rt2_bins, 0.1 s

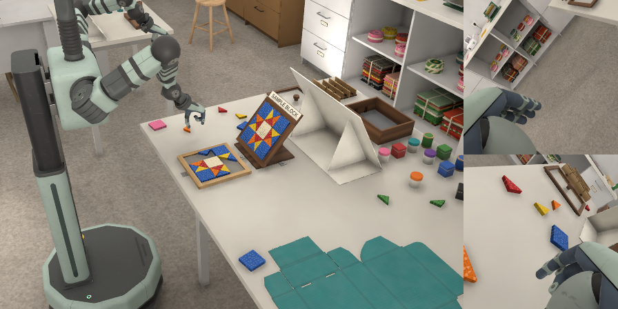R 454 -67 917, -1 1 -100, 99 15 -1, 30, tips 13 10 105, 12 69 106, 5 36 62, -8 34 55. L 441 400 1050, -1 1 -100, -99 -17 1, 81, tips 13 10 103, 18 -89 104, 3 -89 105, -11 -90 102. Base. Camera 3 -1663 1929, 29 77 -57, 94 -35 0

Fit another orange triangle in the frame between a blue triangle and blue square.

0 123 140 128 127 127 129 170 128 128 128 128 128 128 128 128 129 128 128 129 128 128 128 128 128 128 0 128 128 128 128 128 128 128 128 128 128 128 128 128 128 128
